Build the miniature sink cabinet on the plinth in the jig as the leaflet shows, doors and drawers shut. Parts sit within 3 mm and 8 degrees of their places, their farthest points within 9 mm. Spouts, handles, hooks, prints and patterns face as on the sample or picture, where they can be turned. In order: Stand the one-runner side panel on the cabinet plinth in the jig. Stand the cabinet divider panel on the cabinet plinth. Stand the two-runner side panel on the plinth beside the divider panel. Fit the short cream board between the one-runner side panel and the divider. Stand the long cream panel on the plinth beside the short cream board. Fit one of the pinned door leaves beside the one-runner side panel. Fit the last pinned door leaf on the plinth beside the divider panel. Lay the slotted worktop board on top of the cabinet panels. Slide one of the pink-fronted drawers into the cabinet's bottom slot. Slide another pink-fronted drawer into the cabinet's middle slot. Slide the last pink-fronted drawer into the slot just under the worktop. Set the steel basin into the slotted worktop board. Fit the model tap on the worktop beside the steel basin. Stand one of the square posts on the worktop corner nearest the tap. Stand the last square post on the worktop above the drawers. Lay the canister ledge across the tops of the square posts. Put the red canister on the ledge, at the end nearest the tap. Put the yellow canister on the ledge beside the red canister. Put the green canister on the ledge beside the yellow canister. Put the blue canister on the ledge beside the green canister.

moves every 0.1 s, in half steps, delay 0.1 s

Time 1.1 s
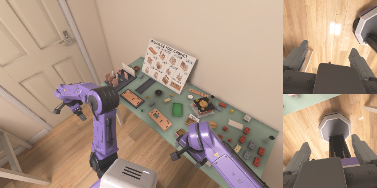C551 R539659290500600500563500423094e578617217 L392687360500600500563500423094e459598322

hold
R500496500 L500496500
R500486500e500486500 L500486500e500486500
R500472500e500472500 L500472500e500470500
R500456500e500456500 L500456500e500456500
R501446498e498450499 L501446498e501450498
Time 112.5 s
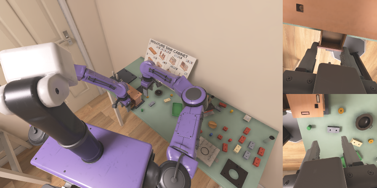C551 R500683399500600500557500582051e545613329 L458713385500600500573500432053e394605373

L502498501
L503498503
L506498507
L505500509
L507502510
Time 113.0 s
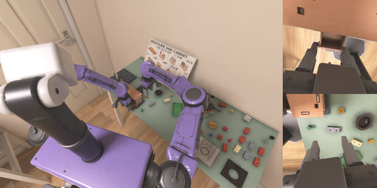C551 R500684399500600500557500582051e545613329 L459712386500600500573500432053e395605373

L508502508
L508502508
L508502508
L508500508
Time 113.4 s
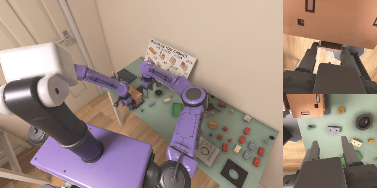C551 R500684399500600500557500582051e545613329 L460713388500600500573500432053e396606373

L508500508
L508500508
L507500505
hold
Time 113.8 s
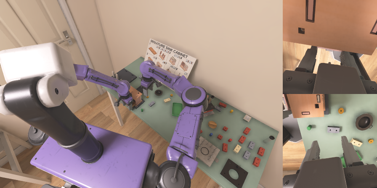C551 R500683399500600500557500582051e545613329 L461713389500600500573500432053e397606373

hold
hold
L509498508
L516498518
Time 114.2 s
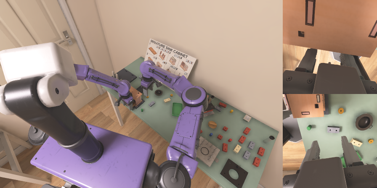C551 R500684399500600500557500582051e545613329 L462713390500600500574500432053e398606373

L524500526498502499500
L524500526
L517500516
hold
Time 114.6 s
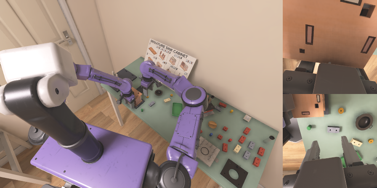C551 R500684399500600500557500582051e545613329 L465713393500600499573499432053e400608374

hold
hold
L501498498500500500510
L501498498500500500508
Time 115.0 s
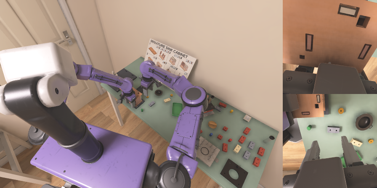C551 R500683399500600500557500582051e545613329 L466713394500600499573500432053e401609374

hold
hold
L498500499
L492500494503500497500e483498499
L486500487508500492500
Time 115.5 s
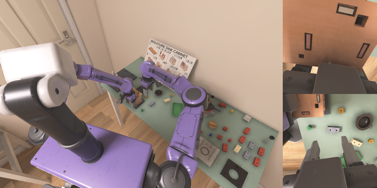C551 R500683399500600500557500582051e545613329 L466713394500600499573500432061e401608374

L482500481511500490500
L482498481510500491500
L489498486507500494500
hold
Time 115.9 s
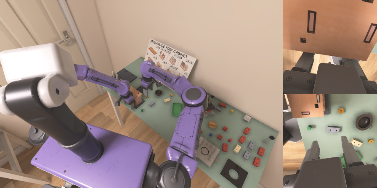C551 R500683399500600500557500582051e545613329 L463713391505600505573500432061e396606373

hold
L500500500500500500460
L500500500500500500460
L500500500500500500464
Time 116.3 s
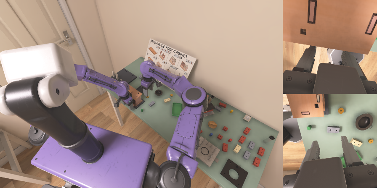C551 R500684399500600500557500582051e545613329 L463713391506600506573500432044e395605373

hold
hold
L507500505
L510500511
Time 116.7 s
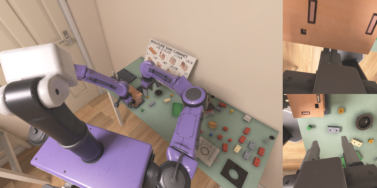C551 R500683399500600500557500582051e545613329 L463713391506600506573500432005e396605373

L516500518
L518500519
L515500515
L510500511
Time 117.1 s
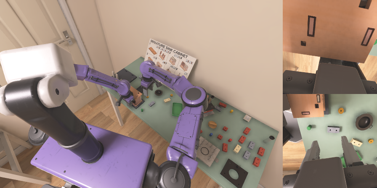C551 R500683399500600500557500582051e545613329 L465713393506600506573500432005e398606373

hold
hold
L500498500
hold
hold
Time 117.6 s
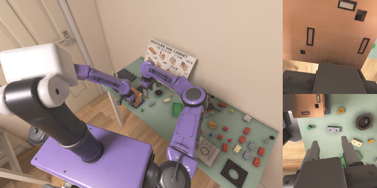C551 R500683399500600500557500582051e545613329 L467713395506600506573500432005e399607374

L500500500
R505502498500498500515 L495498496
R514504493500492500500 L490494489
R528508486500482500500 L485484485e482488496
R546512479500472500500 L485472485e476482494
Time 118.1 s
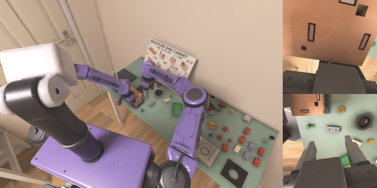C551 R501684398500600500555500584066e546613329 L465712394506600506573500432005e398606373

R560516472500464500500 L478464495e468480493
R569518467500460500500 L466462507e463480490
R573520464500458500500 L446466524499500502500e444486488
R574520467500456500500 L420470537497500503500e428496486
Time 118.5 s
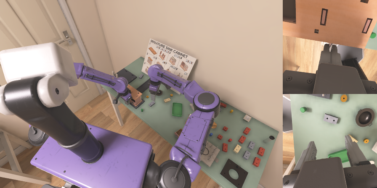C551 R512687393500600501534500594066e555615324 L461706393506600506573500432005e392603372

R574520467498456499500 L402474544497500503500
R572520466498456499500 L394476547497500503500
R572520466498456499500e548518456 L393474549497500503500
R574520465500456500500e546522455 L393474549496500505500
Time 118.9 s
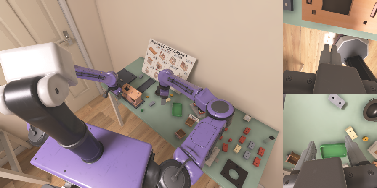C551 R526691386500600500506500600066e566618316 L443701402505600504573499432005e378602369

R576520466500458500500e546526450 L395474550
R576520466500458500500 L395476550498500505500e440510472
R574520467500456500500 L395474550498500505500e445514471
R572522466498456499500 L396476548496500505500e453516473
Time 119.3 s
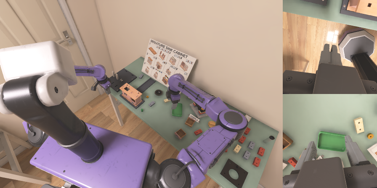C551 R540694380500600500478500598066e575622307 L423696411503600502573500432005e365602364

R574518467500456500500 L405478543e461514479
R574520467500456500500 L420488537498500504500e475512487
R574520467500456500500 L443502525498500504500
R574520467501456498500 L467514516
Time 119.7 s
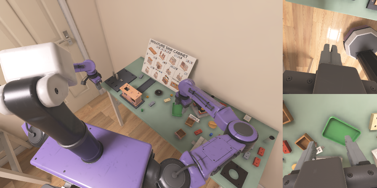C551 R553698374499600500452499587066e581626297 L407693419501600500573500432005e357606359

R574520465500458500500 L486518507
R574520465500458500500 L497512503
R568524469498460499500
R557534475499466497500
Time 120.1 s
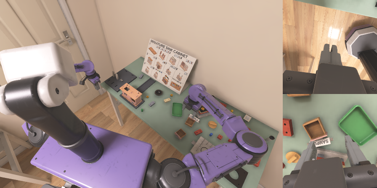C551 R567702367499600500430499571066e584628288 L404695420500600500573500432005e357607359

R538540482500476500500
R522540490500488500500
R509530495
R500516500
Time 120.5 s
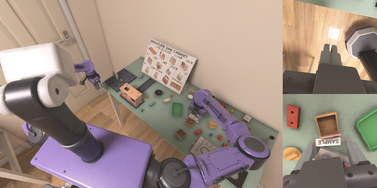C551 R574709364500600500420500561066e586630284 L404695420500600500573500432005e357607359

hold
hold
hold
R499508502500498500500
R499516502
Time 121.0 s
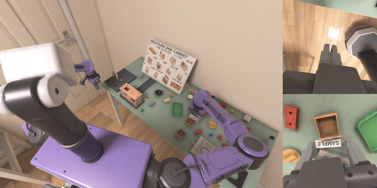C551 R574710364500600500420500561066e585631285 L404695420500600500573500432005e357607359

R499522502
R499520502
hold
R500506500
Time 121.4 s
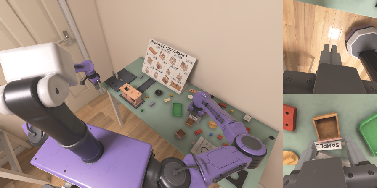C551 R574714365500600500420500560066e585632286 L404695420500600500573500432005e357607359

hold
R500500500501500498460
R500498500501500498460
R500498500500500500460
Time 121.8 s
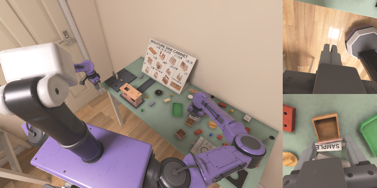C551 R574714365500600500420500560061e585632286 L404695420500600500573500432005e357607359

R500500500500500500490
R500500500500500500490
R500500500500500500490
hold
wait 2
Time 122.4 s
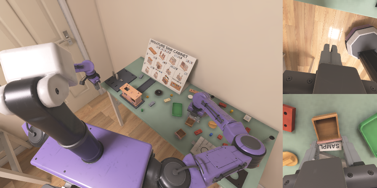C551 R574714365500600500420500560053e585632286 L404695420500600500573500432005e357607359

hold
R498486499
R496472500500504500500
R486456503500512500500e502490495
R472450503500522500500
R459456504500532500500
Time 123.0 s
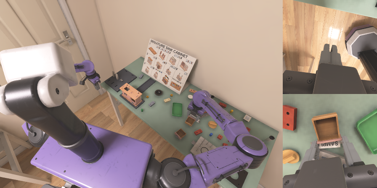C551 R573710365500600500422500562053e585631285 L404695420500600500573500432005e357607359

R451468507500538500500
R444480508500542500500
R441484509500544500500
R442488507499544502500
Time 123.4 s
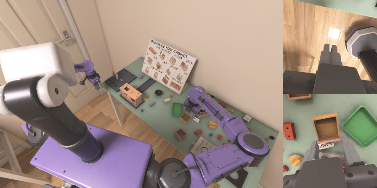C551 R564703366501600500438500578053e585628287 L404695420500600500573500432005e357607359

R444486508499544502500e491492525
R445488506500544500500e490494524
R444486508500544500500e491492525
R444486508500544500500e489490526
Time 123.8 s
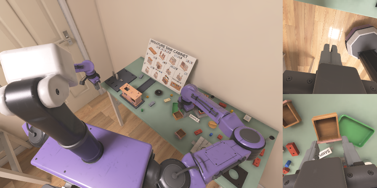C551 R554701368500600500462500593053e583626292 L404695420500600500573500432005e357607359

R442488507500544500500
R442486507500544500500
R442486507502544501500
R445486506500544500500
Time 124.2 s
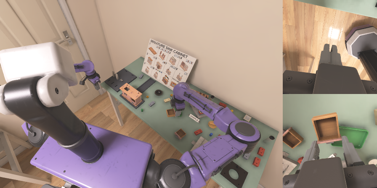C551 R543699369500600500490500599053e581624297 L404695420500600500573500432005e357607359

R445488506500544500500
R444486508499544502500e479490532
R444486508501544503500
R444486508502544501500
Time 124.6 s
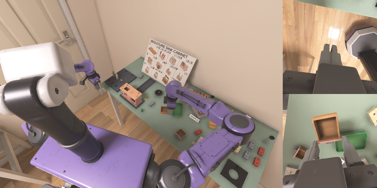C551 R533696371500600500518500598053e577621303 L404695420500600500573500432005e357607359

R442486507500544500500
R442486507500544500500
R444486508500544500500e469484535
R445488506500544500500e471486531
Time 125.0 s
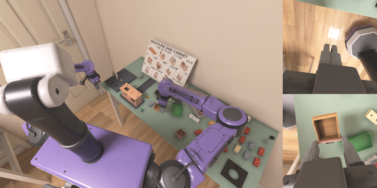C551 R522694372500600500545500589053e573617309 L404695420500600500573500432005e357607359

R444488508500544500500
R444486508502544501500
R442486507502544501500
R442486507500544500500
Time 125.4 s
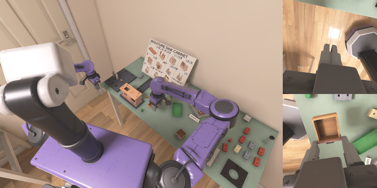C551 R512691374500600500569500573053e567614315 L404695420500600500573500432005e357607359

R445488506499544502500e461482529
R444486508499544502500e459484528
R444486508502544501500e461484524
R444486508502544501500e456480525
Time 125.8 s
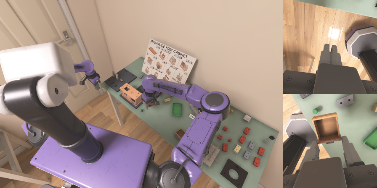C551 R501689375500600500586500550053e560610320 L404695420500600500573500432005e357607359

R445486506502544501500e455480524
R443486506499544502500e453480523
R443486506500544500500e452480520
R444486508500544500500
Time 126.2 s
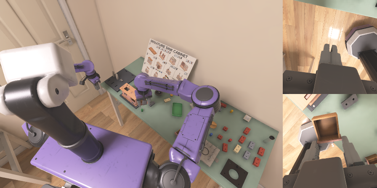C551 R491686377500600500597500524053e551606324 L404695420500600500573500432005e357607359

R444488508500544500500
R444486508502544501500
R444486508502544501500
R444486508502544501500e449486512
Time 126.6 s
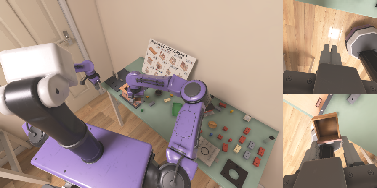C551 R480684378500600500600500495053e541602328 L404695420500600500573500432005e357607359

R445490506499544502500e449492512
R444492508500544500500e447494512
R444498508500542500500
R442504507502542501500
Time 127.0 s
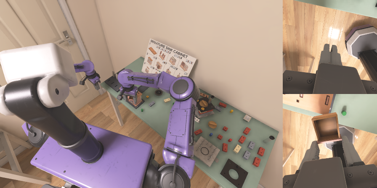C551 R470682380500600500594500467053e531600330 L404695420500600500573500432005e357607359

R445514506502544501500
R447530507502542501500
R451548507502538501500
R465570504502528501500e457538514
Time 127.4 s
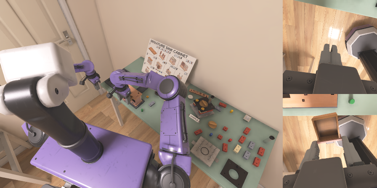C551 R459684381500600500582500442053e520600332 L404695420500600500573500432005e357607359

R479580504500518500500e472550514
R497574507
R510558513
R517540516
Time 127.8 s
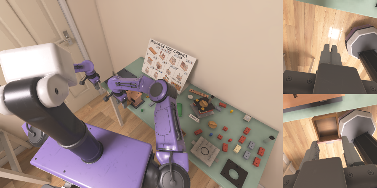C551 R454698383501600500573499431053e513608335 L404695420500600500573500432005e357607359

R519526517
R512514512
hold
R502500501
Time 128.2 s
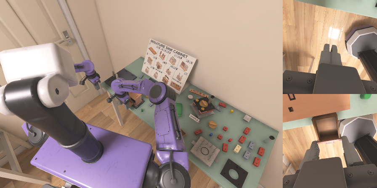C551 R457704386500600500573500432053e514612335 L404695420500600500573500432005e357607359

hold
hold
hold
R503500503
R506500507499500502500
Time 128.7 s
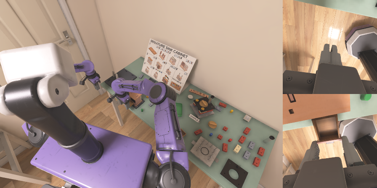C551 R458704386500600500573500432053e514612335 L404695420500600500573500432005e357607359

R507500510
R508500508500500504500
R508500508
R509500508
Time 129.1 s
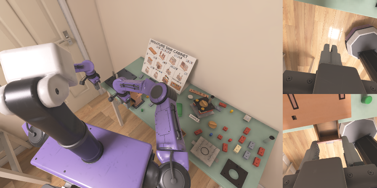C551 R459704387499600500573501431053e515613336 L404695420500600500573500432005e357607359

R509500508
R509500508
R508500508
R508500508
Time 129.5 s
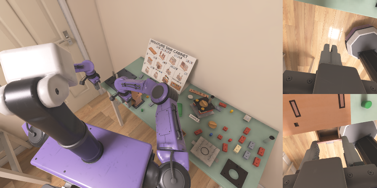C551 R460704389498600500573501432053e516613336 L404695420500600500573500432005e357607359

hold
hold
hold
R510498511
R519498521
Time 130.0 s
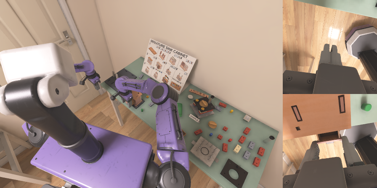C551 R461704390498600500573501431053e516613336 L404695420500600500573500432005e357607359

R527500529498502499500
R526502526e504516502
R517500516e505514502
hold
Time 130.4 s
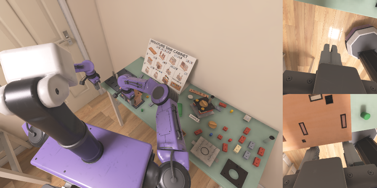C551 R465704394498600499572500431053e516616336 L404695420500600500573500432005e357607359

hold
R500500500
hold
R500500500500500500510
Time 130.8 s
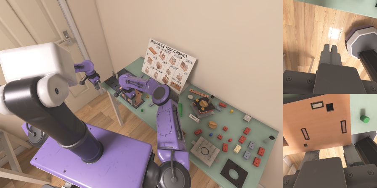C551 R466704395499600499572500431053e517617336 L404695420500600500573500432005e357607359

R500500500500500500508
hold
hold
R499500497501500498500
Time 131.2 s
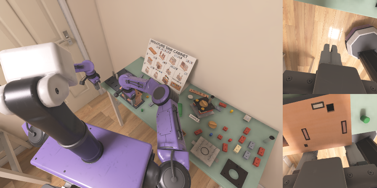C551 R466704395499600499572500431061e517617336 L404695420500600500573500432005e357607359

R492504492504500495500
R487508485508500492500
R482510481511500490500
R482508481511500490500
